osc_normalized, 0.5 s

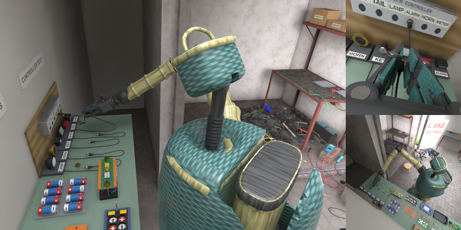R 900 -122 184, 63 67 -40, 73 -69 0, 12. Base. Camera -211 543 896, 52 -69 -50, -78 -62 4

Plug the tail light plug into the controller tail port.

[-0.161, 0.528, 0.125, 0.004, -0.005, 0.054, 1.00, 0.000, 0.000, 0.000]
